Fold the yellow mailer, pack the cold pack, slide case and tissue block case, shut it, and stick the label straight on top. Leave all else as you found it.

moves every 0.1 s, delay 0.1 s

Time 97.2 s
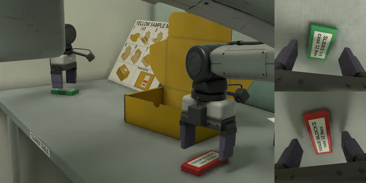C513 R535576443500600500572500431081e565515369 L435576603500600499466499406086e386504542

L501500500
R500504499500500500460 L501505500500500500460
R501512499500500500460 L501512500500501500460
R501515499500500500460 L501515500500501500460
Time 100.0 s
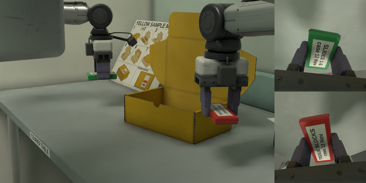C513 R543556448500600500598500518044e569498372 L479557546500600500528500404049e397509543

R519499512500481499500 L540496463500488500500
R519500512500481500500 L542498464499488500500
R519500512500482500500 L543499464500487500500
R519499512501482500500e500493508 L544499465500487500500
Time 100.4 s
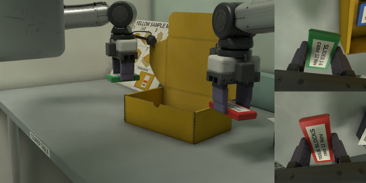C513 R550556453500600500591500542044e569496375 L494556532500600500544500410049e416517541

R519499512501481500500 L544500466500488500500e549513489
R518500511500482500500 L544500467500488500500e549510487
R515500510500484499500 L544499467500487499500
R510500507500489500500 L541500469500488499500
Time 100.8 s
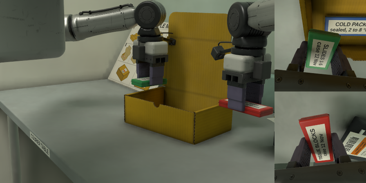C513 R559556458500600500574500567044e569494378 L515556516500600500562500421049e437522535

R505499503500495500500 L536500473500490500500
L524500481500493500500
L511500491
hold
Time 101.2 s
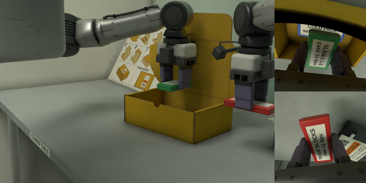C513 R561555459500600500571500570044e569494379 L526556507500600500570500428049e448524529

hold
hold
hold
L500513500
